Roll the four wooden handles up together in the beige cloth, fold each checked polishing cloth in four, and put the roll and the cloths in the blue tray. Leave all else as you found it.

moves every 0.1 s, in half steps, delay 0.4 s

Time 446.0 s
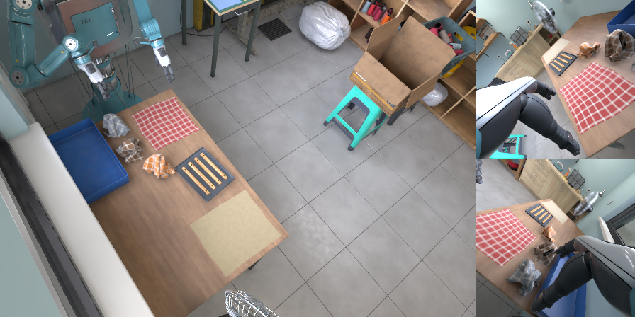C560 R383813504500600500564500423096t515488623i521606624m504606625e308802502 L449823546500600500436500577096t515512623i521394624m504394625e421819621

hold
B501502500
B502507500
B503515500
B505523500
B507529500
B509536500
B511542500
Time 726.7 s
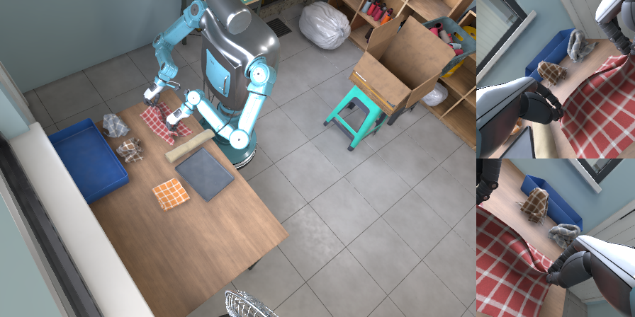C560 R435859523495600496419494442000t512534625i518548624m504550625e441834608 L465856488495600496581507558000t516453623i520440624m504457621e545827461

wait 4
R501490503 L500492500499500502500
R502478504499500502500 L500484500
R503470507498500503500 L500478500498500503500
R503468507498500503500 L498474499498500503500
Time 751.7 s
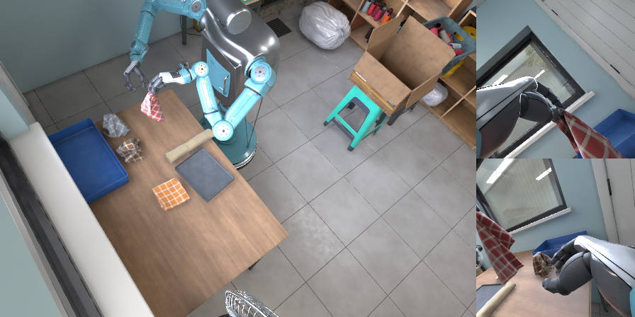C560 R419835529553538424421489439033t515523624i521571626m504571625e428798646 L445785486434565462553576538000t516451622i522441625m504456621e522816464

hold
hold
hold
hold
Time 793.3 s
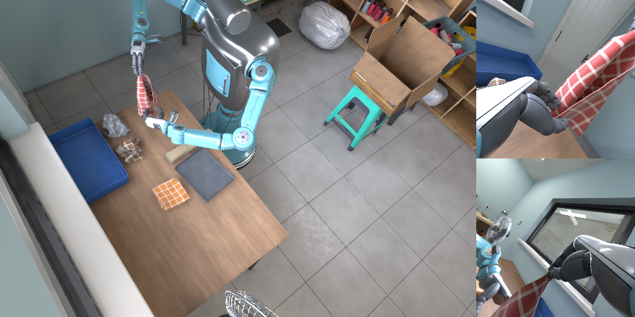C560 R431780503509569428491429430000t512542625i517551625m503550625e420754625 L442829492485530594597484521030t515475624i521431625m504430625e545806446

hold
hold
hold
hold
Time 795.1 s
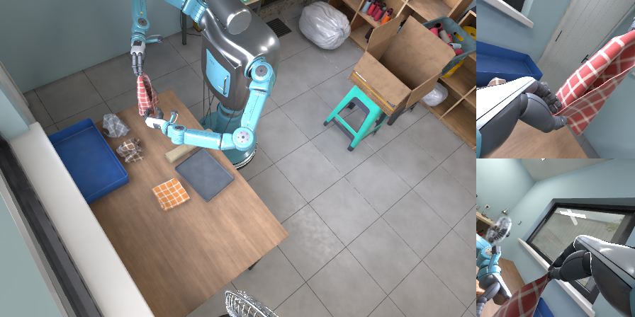C560 R431780503509569428491429430000t512542625i517551625m503550625e420754625 L442829493485530594597484521015t516468624i521437625m504438625e545806446

Lt500496500i500504500m500505500
Lt500496500i500504500m500505500
Lt500495500i500505500m500505500
Lt500495500i500505500m500505500
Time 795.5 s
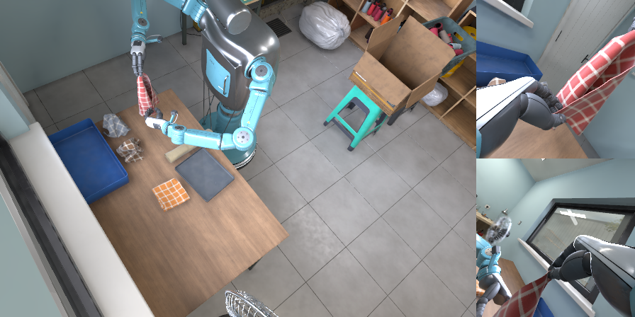C560 R431780503509569428491429430000t512542625i517551625m503550625e420754625 L442829493485530594597484521005t515464624i521442625m504445625e545806446

Lt500493500i500506500
Lt500495500i500507499
Lt500492497i499506498m500504498
Lt501482494i498512495m500507496
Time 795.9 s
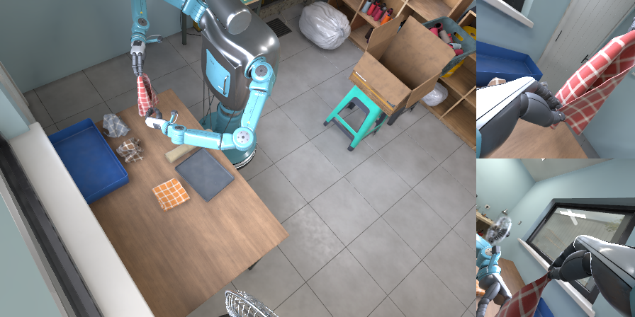C560 R431780503509569428491429430000t512542625i517551625m503550625e420754625 L442829493485530594597484521000t515460625i521446626m504449626e545806446

Lt501475491i498516494m501509495
Lt502473490i498517493m501509495
hold
hold
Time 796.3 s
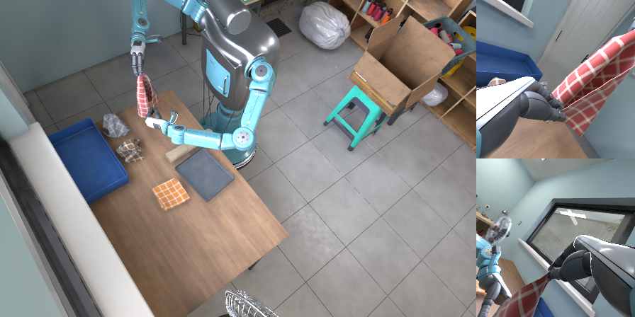C560 R431780503509569428491429430000t512542625i517551625m503550625e420754625 L442829493485530594597484521000t515460626i522448626m504451627e545806446

hold
hold
hold
hold
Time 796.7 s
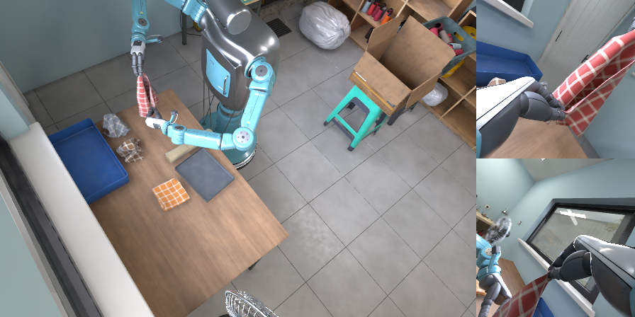C560 R431780503509569428491429430000t512542625i517551625m503550625e420754625 L442829493485530594597484521000t514458626i521448626m505453625e545806446

hold
hold
hold
hold
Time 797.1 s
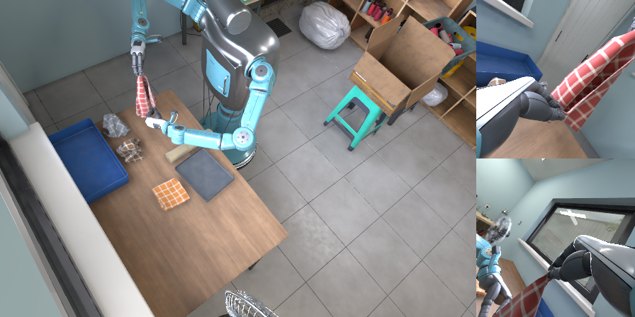C560 R431780503509569428491429430000t512542625i517551625m503550625e420754625 L442829493485530594597484521000t514458626i520448626m505453625e545806446

hold
hold
hold
hold
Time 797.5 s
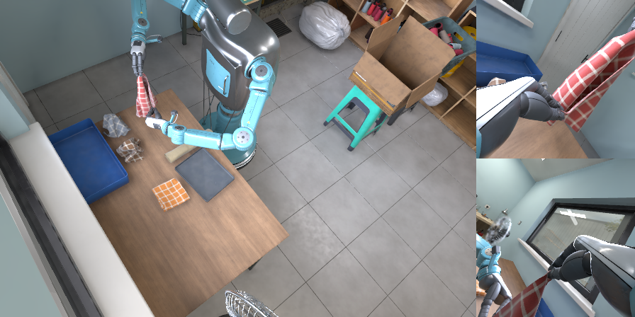C560 R431780503509569428491429430000t512542625i517551625m503550625e420754625 L442829493485530594597484521000t514458626i520448626m505453625e545806446

hold
hold
hold
hold
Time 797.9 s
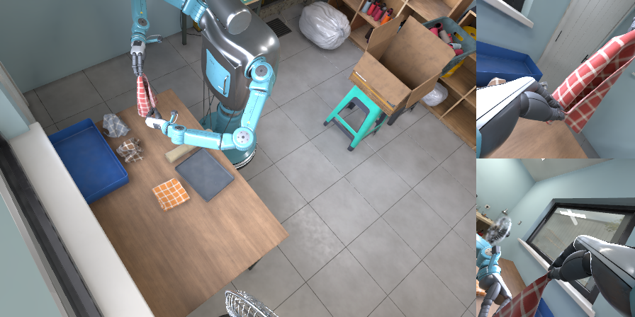C560 R431780503509569428491429430000t512542625i517551625m503550625e420754625 L442829493485530594597484521000t514458626i520448626m505453625e545806446

hold
hold
hold
hold
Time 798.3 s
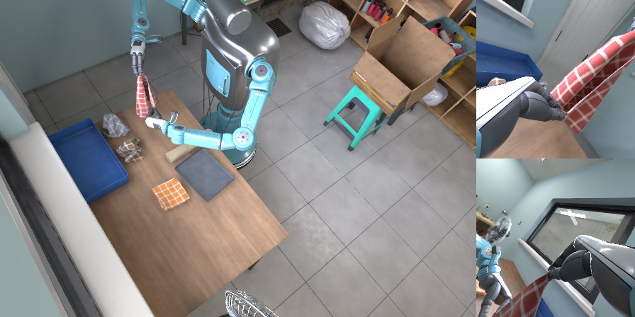C560 R431780503509569428491429430000t512542625i517551625m503550625e420754625 L442829493485530594597484521000t514458626i520448626m505453625e545806446

hold
hold
hold
hold
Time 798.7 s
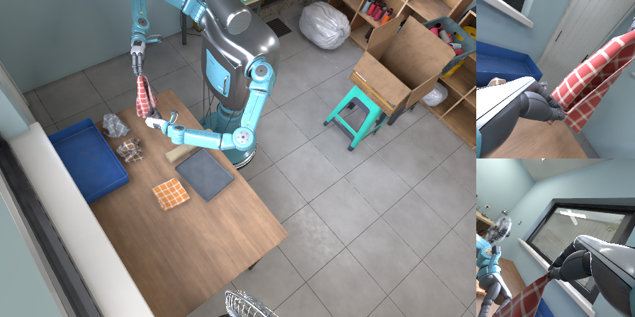C560 R431780503509569428491429430000t512542625i517551625m503550625e420754625 L442829493485530594597484521000t514458626i520448626m505453625e545806446

hold
hold
hold
hold
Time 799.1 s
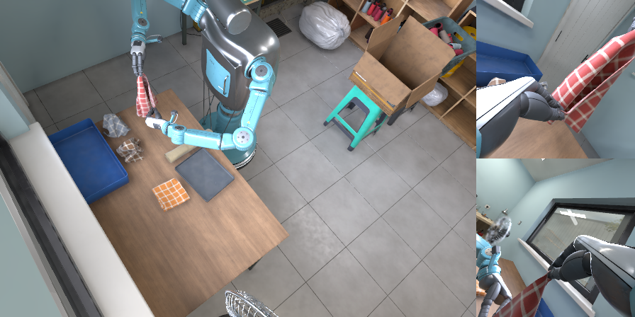C560 R431780503509569428491429430000t512542625i517551625m503550625e420754625 L442829493485530594597484521000t514458626i520448626m505453625e545806446

hold
hold
hold
hold
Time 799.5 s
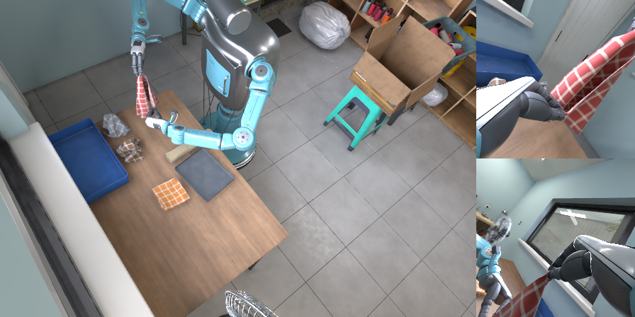C560 R431780503509569428491429430000t512542625i517551625m503550625e420754625 L442829493485530594597484521000t514458626i520448626m505453625e545806446

hold
hold
hold
hold
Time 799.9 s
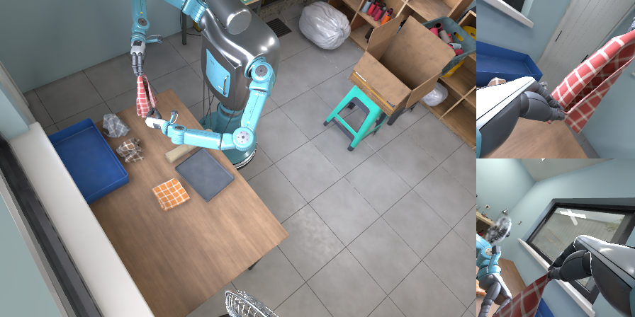C560 R431780503509569428491429430000t512542625i517551625m503550625e420754625 L442829493485530594597484521000t514458626i520448626m505453625e545806446

hold
hold
hold
hold
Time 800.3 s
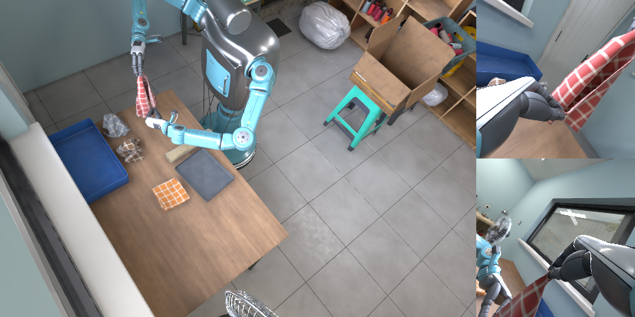C560 R431780503509569428491429430000t512542625i517551625m503550625e420754625 L442829493485530594597484521000t514458626i520448626m505453625e545806446

hold
hold
hold
R500502507503504499500 L508498498493498500500
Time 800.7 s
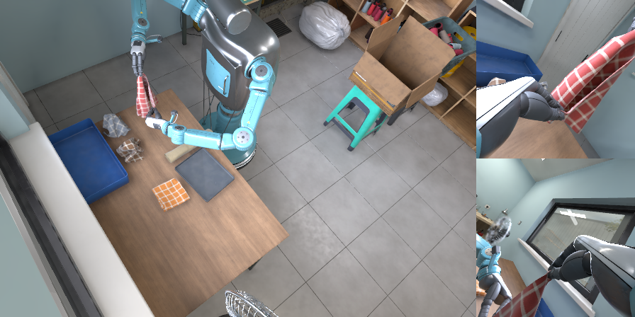C560 R431780503509569428491429430000t512542625i517551625m503550625e420754625 L442829493485530594597484521000t514458626i520448626m505453625e545806446

R501504514508510498500 L515496495485496498500
R503506518509512496500 L519492493483494497500
R502508520509514496500 L519492493483494497500
R499510521509514496500 L520492494479494496500i499517493
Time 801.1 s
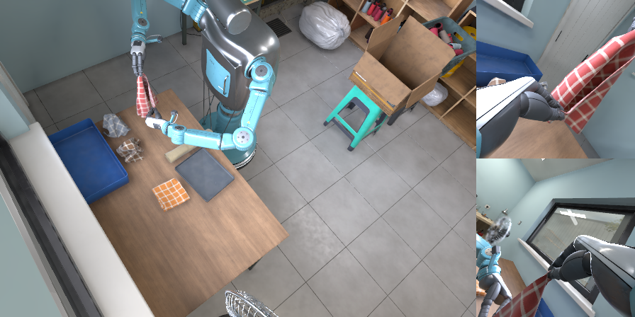C560 R431780504508570429490429430000t512542625i517551625m503550625e421753626 L443829492484532593596485522000t514458626i520448626m505454625e546805446

R499510521512514496500 L522490495477494495500
R501512522512516496500 L522490495477494495500
R503512523512518496500 L522488495475494494500e512434488
R503516525515520495500e519470504 L525486494473492495500t500474490i493513494e511426490
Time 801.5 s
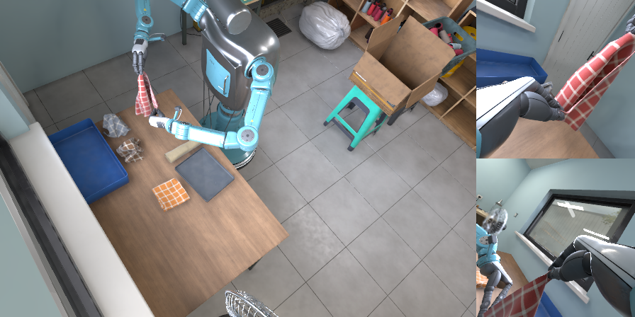C560 R431782508503574433481435427000t512543625i517551625m503550625e424745628 L447828491481545587595486528000t515459626i522449626m505453625e550796442

R502518527516520493500e516478505 L526484495471492494500
R502522527516522493500e513482501 L528482496469492493500
R503522525516522493500e511482497 L526478495469490493500
R506524525518522494500e507486492 L525478497468490495500
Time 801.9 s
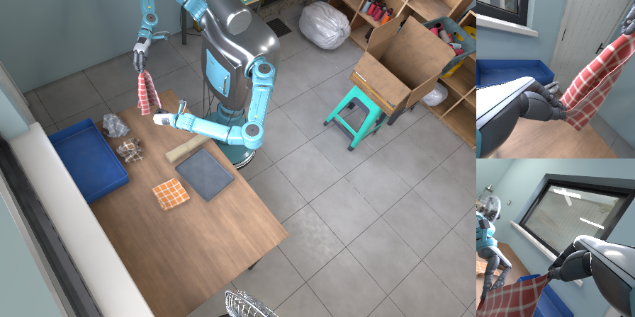C560 R431785513498580440469442424000t512543625i517551625m503550625e428738629 L452826489478561576593489535000t517459626i526452625m505454625e553782439

R508526526518522494500e505490489 L524476498468490495500
R508530526516522493500e501494487 L523476500466490494500
R507528523516522493500e497498482 L522474499466492494500
R506528520516522493500e494500480 L520476502469492493500
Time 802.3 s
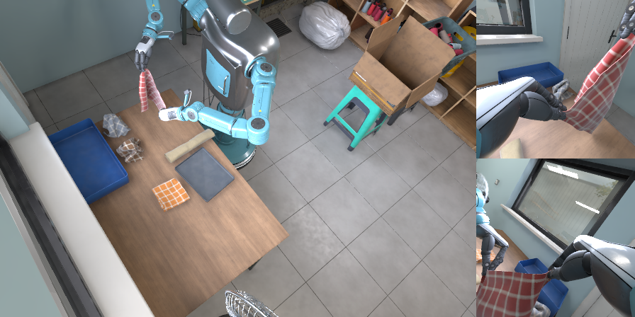C560 R432790520493587450454453425000t512543625i517551625m503550625e430735629 L458822487477578559590494544000t517459626i526453625m505454625e556773438

R509528517516522493500e491502473 L519476504471492494500
R510528515515520495500e490506470 L517478506473492495500
R511526513512518496500e490506470 L516478505473492495500
R509524512512516496500e487512471 L513480506475492494500
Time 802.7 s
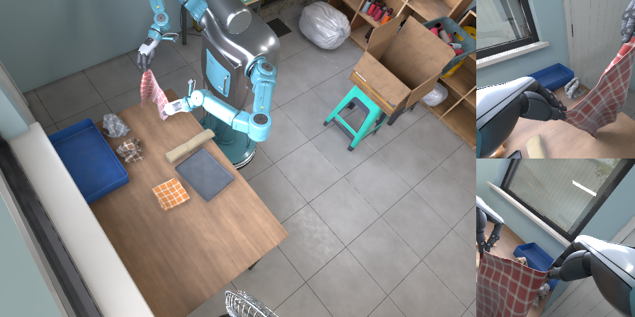C560 R434797526491593464438466429000t512543625i517551625m503550625e430735626 L463817486477591534586503551000t517459626i526453625m505453625e555767439

R508522510512516496500e485512470 L512480507477494495500
R508522510510514495500 L510484506480494495500
R508520507509514496500 L509484505481494496500
R508518507509512496500 L508484507483494497500
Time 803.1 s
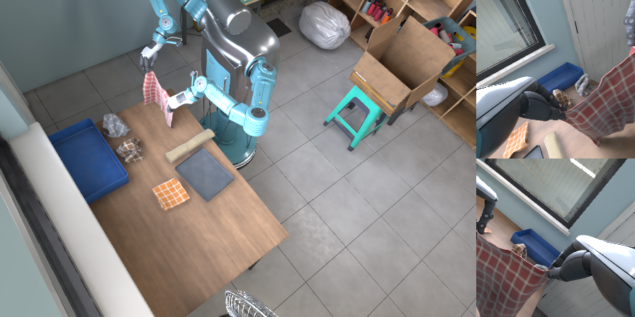C560 R435802529490596473429474435000t512543625i517551625m503550625e427737620 L466813487478596517583510555000t517459626i526453625m505453625e550760441

R506516506509512496500 L508486507483496497500
R504510505 L504492505489498498500
R502504501 L502498501
hold
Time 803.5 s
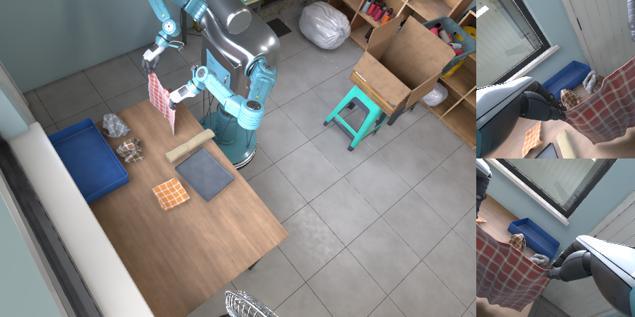C560 R437807531491598481422481441000t512543625i517551625m503550625e426737613 L468809487480598502581515557000t517459626i526453625m505453625e544755444

hold
hold
hold
hold
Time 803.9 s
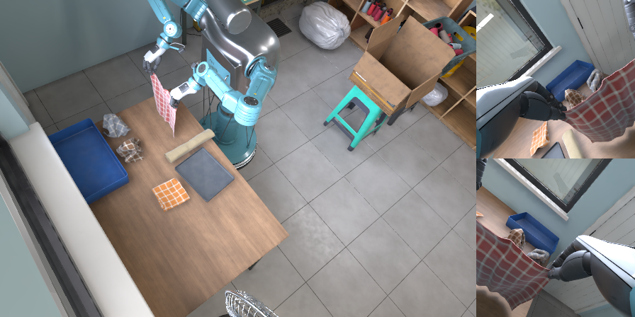C560 R438808531491598483420483443000t512543625i517551625m503550625e426736611 L469808488481598497580518557000t517459626i526453625m505453625e542753445

hold
hold
hold
hold
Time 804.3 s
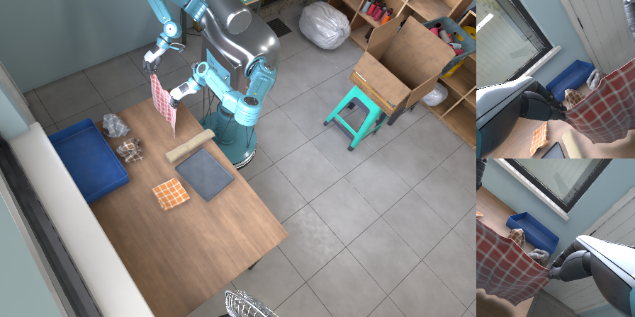C560 R438808531491598483420483443000t512543625i517551625m503550625e426736611 L469808488481598497580517557000t517459626i526453625m505453625e542753445

hold
hold
hold
hold
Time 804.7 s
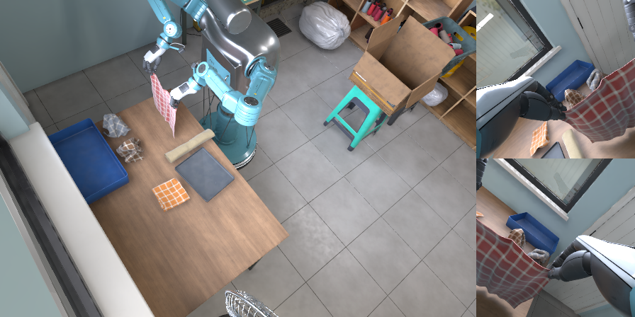C560 R438808531491598483420483443000t512543625i517551625m503550625e426736611 L469808488481598497580517557000t517459626i526453625m505453625e542753445

hold
hold
hold
hold
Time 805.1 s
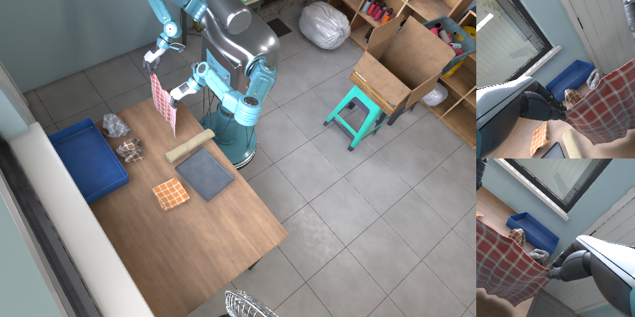C560 R438808531491598483420483443000t512543625i517551625m503550625e426736611 L469808488481598497580517557000t517459626i526453625m505453625e542753445

hold
hold
hold
hold
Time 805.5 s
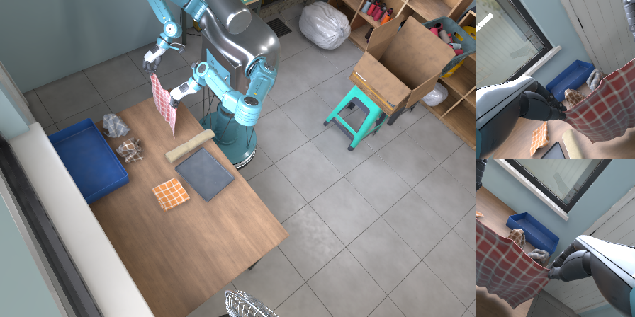C560 R438808531491598483420483443000t512543625i517551625m503550625e426736611 L469808488481598497580517557000t517459626i526453625m505453625e542753445

hold
hold
hold
hold
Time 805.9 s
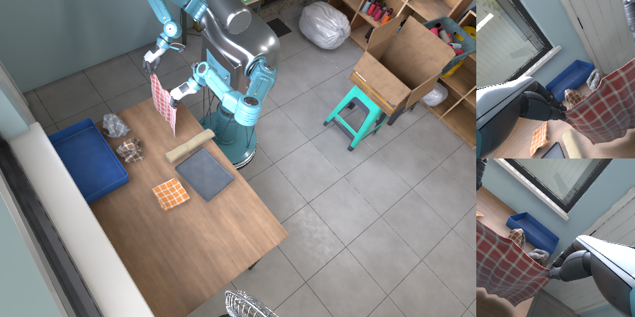C560 R438808531491598483420483443000t512543625i517551625m503550625e426736611 L469808488481598497580517557000t517459626i526453625m505453625e542753445

hold
hold
hold
hold
hold
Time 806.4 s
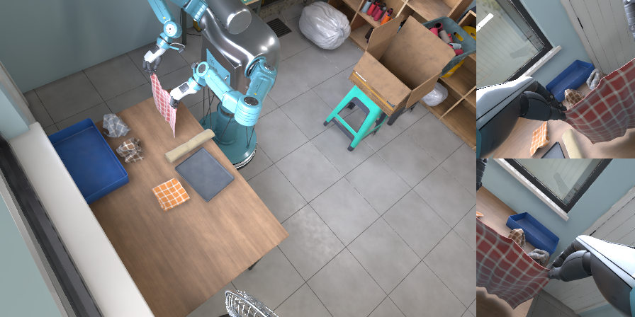C560 R438808531491598483420483443000t512543625i517551625m503550625e426736611 L469808488481598497580517557000t517459626i526453625m505453625e542753445

R497510501 L501510498
R495522501 L500520496
R494526499 L497524493
R490526497497500501500 L494524491
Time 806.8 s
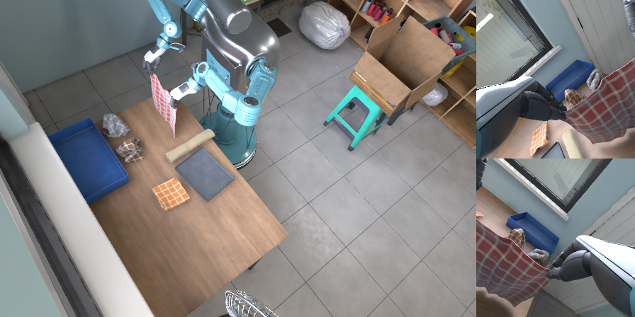C560 R438808531491598483420483443000t512543625i517551625m503550625e426736611 L469808488481598497580517557000t517459626i526453625m505453625e542753445

R486526492 L487524490499498502500
R483526490499502502500e493514484 L482526487
R481528486498500503500e494510482 L481528486496500502500e488512500
R480528483498500503500e489522484 L479528485
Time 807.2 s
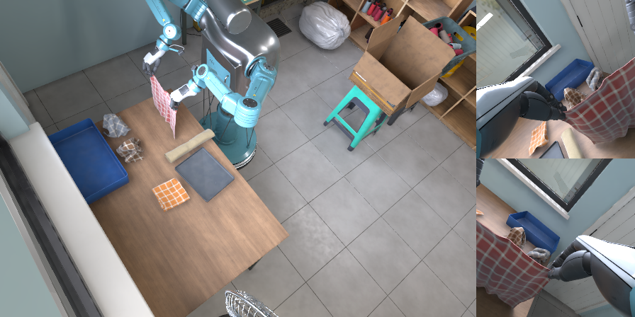C560 R437812531491598483420483443000t512543625i517551625m503550625e424740610 L468812487481598497581517557000t517459626i526453625m505453625e542756444

R477530484498500503500e483534490 L477528484498500503500
R475532483498500503500e479548492 L475532483498500503500
R474534482498500503500 L474534482498500503500
R472532481495500504500 L474534482498500503500
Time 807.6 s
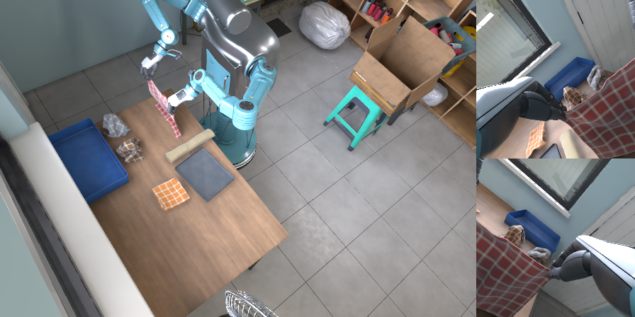C560 R433818529489598481420480443000t513543625i517551625m503550625e422743606 L465818484479598495580519557000t517459626i526453625m505453625e539759444

R472534481495500504500e488542488 L475534480497500505500
R474534482498500503500e485548493 L475534480497500505500e494516499
R474534482498500503500 L474534482497500505500e486522503
R474532482495500504500 L474530482497500505500
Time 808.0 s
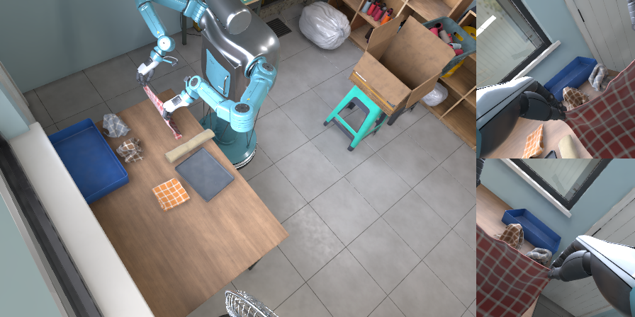C560 R427825525487597480421478443000t513543625i517551625m503549625e419752604 L459825480478597494580522557000t517459626i526453625m505453625e537764444

R477532484495500504500 L475532483497500505500
R477526484497500505500 L477528484497500505500
R481526486497500505500 L481526486497500505500
R482526487497500505500e495538497 L482524487497500505500
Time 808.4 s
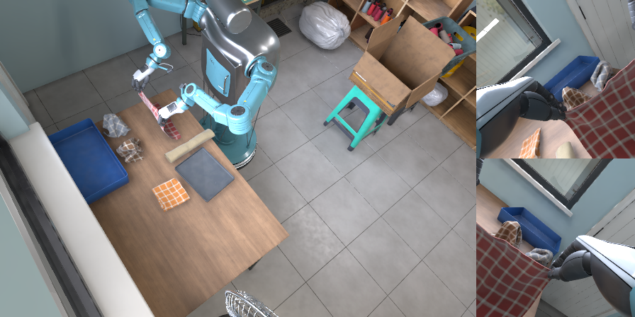C560 R421832521484596478421474444000t513543625i517551625m503549625e417761602 L453832476474596492579526556000t517459626i526453625m505453625e535769444

R484524488495500504500e496538500 L484522488497500505500
R483520490495500504500e498526496 L486522489495500504500
R486518489497500505500 L486520489
R487518490 L487518490498500503500
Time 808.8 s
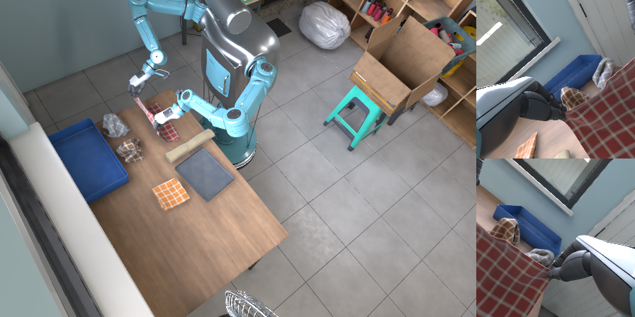C560 R417838517481595476422470444000t513542625i517551625m503549625e416767601 L448838472471595490578530555000t516459626i526453625m505453625e533774445

L491510495
R498504499497500501500
hold
hold
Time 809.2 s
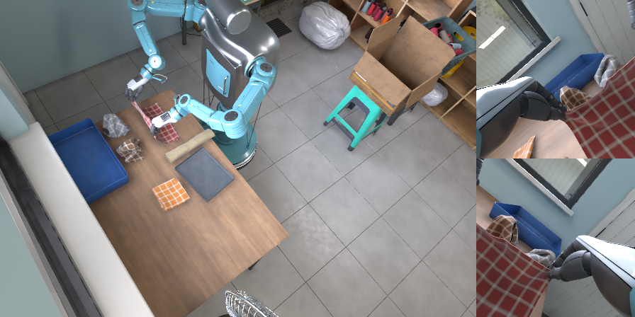C560 R413843514478594474423467445000t513542625i517551625m503549625e415772599 L445843470469594488577533555000t516459626i526453624m505453625e531778445

hold
hold
R506488506503500499500 L507490504501500498500
R514476511505500496500 L515480509502500497500
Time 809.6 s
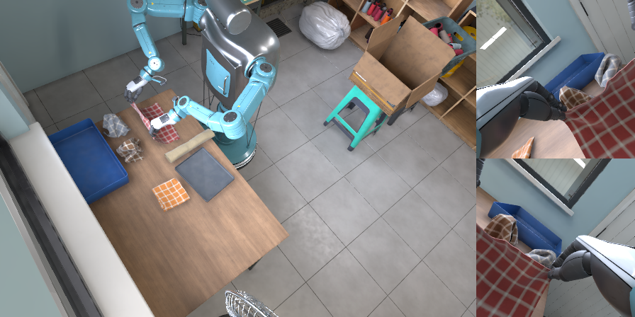C560 R412844514478594473424466445000t513542625i517551625m503549625e415773599 L444844469468594487577534554000t516459626i526453624m505453625e531778446

R519470514503500495500 L521474512503500495500e509474496
R521468515503500495500 L522472513504500493500e508470498
R522466518506502494500 L523470516504498493500e509472496
R525462520507502492500 L526466518506498494500e511474497
R529460522507500492500 L530462520507500492500e513470498
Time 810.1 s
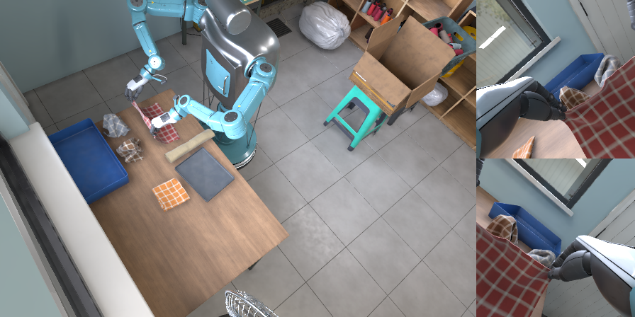C560 R415840516480595475423468445000t513542625i517551625m503549625e415769601 L447840471470595489577531555000t516459626i526453624m505453625e532776445

R532456524507500492500 L532458524505500491500e513466498
R534456525506500490500 L536458526506500490500e515464498
R537456524506500490500 L536456526508500491500
R537456524508500491500 L536456526506500490500
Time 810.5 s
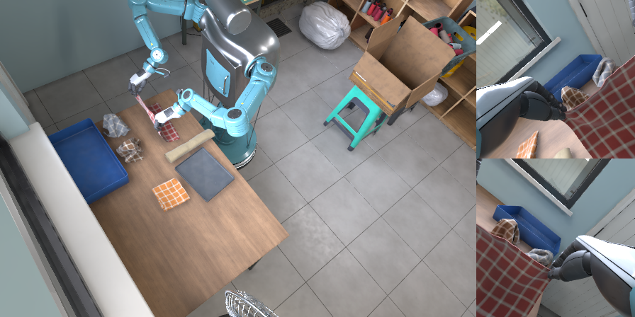C560 R420833520484596478421474444000t513542625i517551625m503549625e416763604 L452834475473596492578526556000t516459626i526453624m505453625e535769444

R536460526508500491500 L536458526506500490500
R534464525508500491500e511468513 L534462525506500490500
R533466522508500491500e512466512 L533468522506500490500
R530472520505500491500e511472513 L530472520505500491500
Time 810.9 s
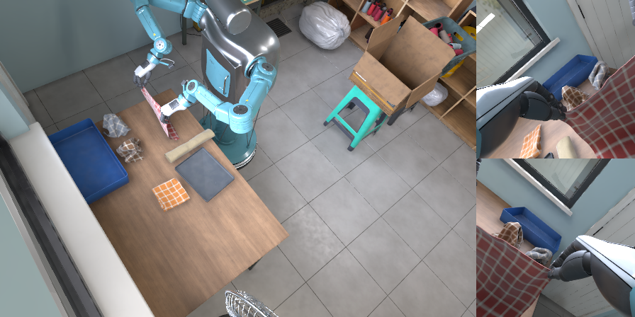C560 R428823525490598482420481443000t513543625i517551625m503549625e418756608 L460825480480598497580518557000t517459626i526453625m505453625e538762444

R526476518504500493500 L526476518504500493500
R525478517504500493500 L524478519503500495500
R523482516505500496500 L521482515503500495500
R514490508504500498500 L513490510
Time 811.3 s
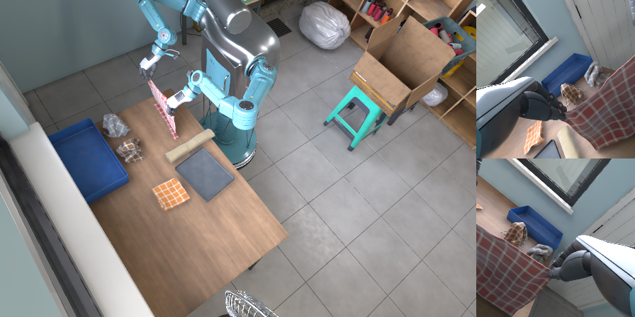C560 R435816531496599487419490442000t513543625i517551625m503549625e420749612 L468817486487599501581510558000t517459626i526453625m505453625e541757444

L505498503501500498500
L500500500
hold
hold
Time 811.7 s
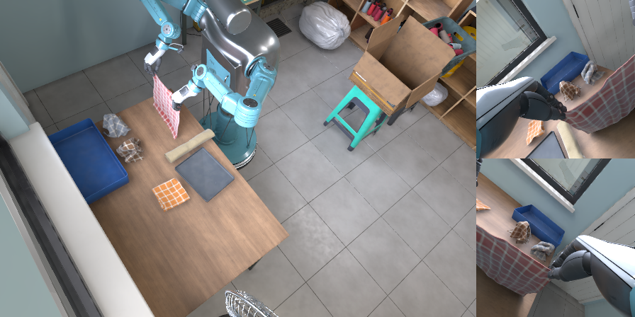C560 R440812535500599490419494442000t513543625i517552625m503549625e421747613 L472813489490599503581506558000t517458626i526453625m505453625e542754445

hold
R495502497 L493504496
R490506494497500501500 L488508493499500502500e498500499
R485510491496500502500 L485510491
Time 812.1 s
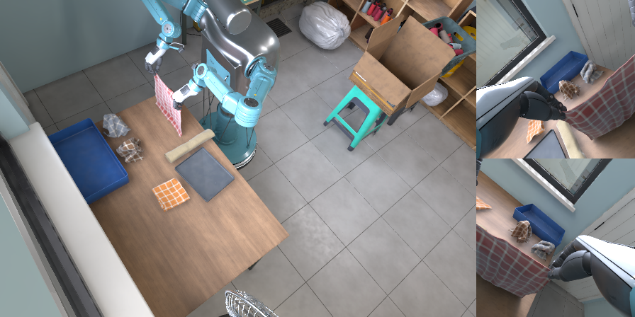C560 R440812534500600490419495442000t513543625i517552625m503549625e421747613 L473813489490599504581506558000t517458626i526453625m505453625e543754445

R486510489 L485510491498500503500
R484512488498500503500 L482510487498500503500
R481512486497500505500 L482512484498500503500
R477514484495500504500 L479514485497500505500
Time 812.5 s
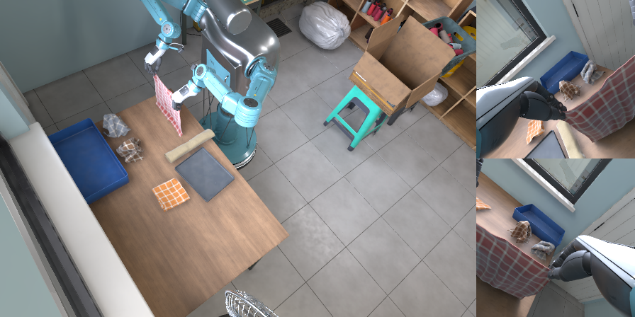C560 R439812533500599489419494442000t513543625i517552625m503549625e421748613 L471814488490599503581506558000t517458626i526453625m505453625e542754445

R477514484495500504500 L477514484497500505500
R477514484497500505500 L477514484497500505500
R477514484497500505500 L477514484497500505500
R479514485497500505500 L479514485497500505500
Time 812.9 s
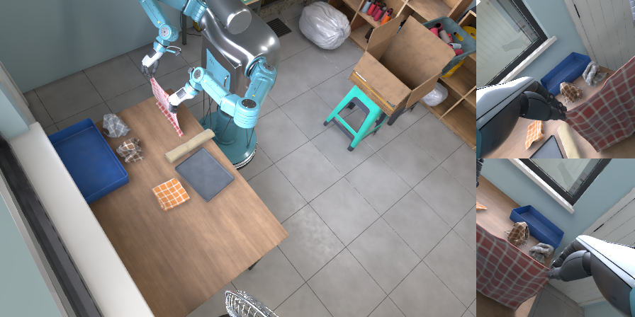C560 R435815531497599487419490442000t513543625i517551625m503549625e419750612 L467816485487599502581509558000t517458626i526453625m505453625e541757444

R481516486497500505500e496510491 L481516486497500505500
R484514488495500504500e499508490 L482514487497500505500
R486512489495500504500e499504495 L486512489497500505500
R486512492e499508495 L487512490e495504501
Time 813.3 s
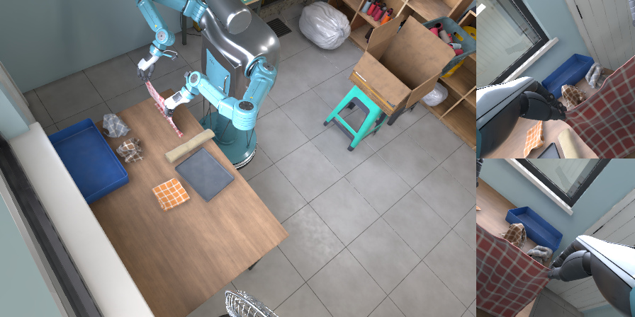C560 R429818527493599485419486443000t513542625i517551625m503549625e418753610 L461820481483599499581514558000t517459626i526453625m505453625e539760444

R488510493498500503500 L489512491498500503500
R493506496 L493504496
hold
hold
